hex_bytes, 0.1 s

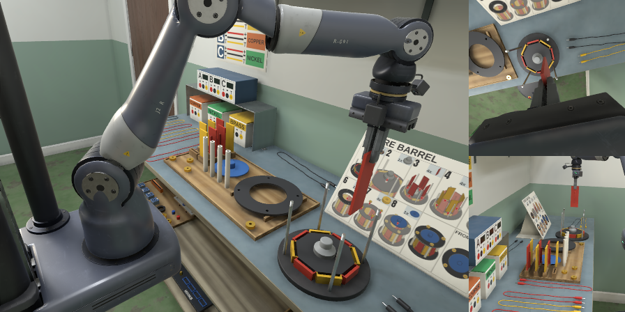R 292 261 545, 0 100 0, 65 0 -76, 5. Base. Camera 605, 2 45 89, 100 -4 0

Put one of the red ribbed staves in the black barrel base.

7F685B80081480182CFFF800800800
